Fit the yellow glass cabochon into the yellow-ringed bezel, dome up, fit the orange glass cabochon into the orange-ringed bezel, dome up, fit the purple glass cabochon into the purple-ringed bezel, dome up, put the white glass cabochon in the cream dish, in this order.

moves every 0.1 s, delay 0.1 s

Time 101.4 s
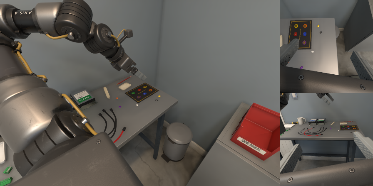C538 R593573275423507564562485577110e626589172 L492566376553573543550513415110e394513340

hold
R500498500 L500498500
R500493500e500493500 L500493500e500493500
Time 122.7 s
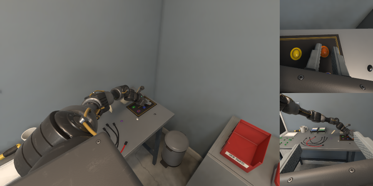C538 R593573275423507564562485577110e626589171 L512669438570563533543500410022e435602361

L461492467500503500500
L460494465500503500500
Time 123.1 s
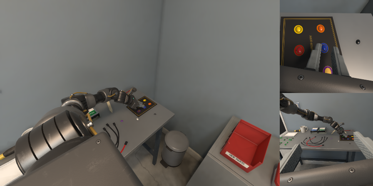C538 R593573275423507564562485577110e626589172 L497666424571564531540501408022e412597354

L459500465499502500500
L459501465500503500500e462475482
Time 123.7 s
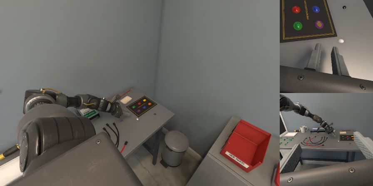C538 R593573275423507564562485577110e626589172 L472666403572564527535500406022e390582343

L479507483500501501500e487497486
L486506489e493500492
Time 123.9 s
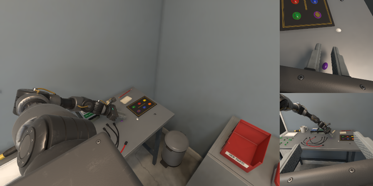C538 R593573275423507564562485577110e626589172 L467667399572565526534500406022e387581340

L492506494
hold
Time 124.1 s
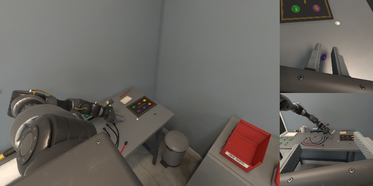C538 R593573275423507564562485577110e626589172 L464668397571565526534501406022e386581339

hold
L500500500
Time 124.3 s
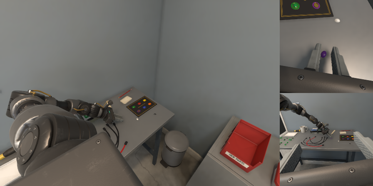C538 R593573275423507564562485577110e626589172 L464669397571565526534501406022e386581339

hold
L500500500500500500496
L500503501500497500500
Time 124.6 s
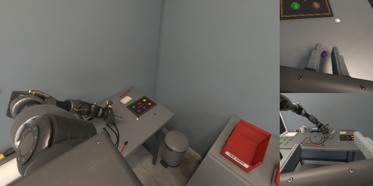C538 R593573275423507564562485577110e626589172 L464669397571565526534501406022e386581339

L501506502500495500500
L502508501
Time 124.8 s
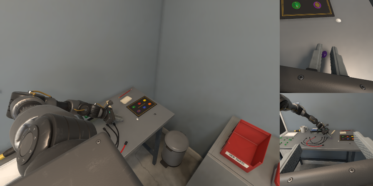C538 R593573275423507564562485577110e626588172 L464670397571565528537500407018e386582339

L501508501500499500500
L500507501
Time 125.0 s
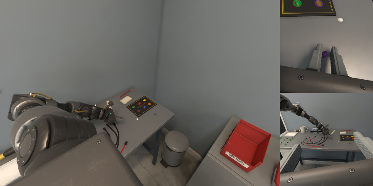C538 R593573275423507564562485577110e626588172 L464672397570565529538500408018e387585338

L500506500
hold
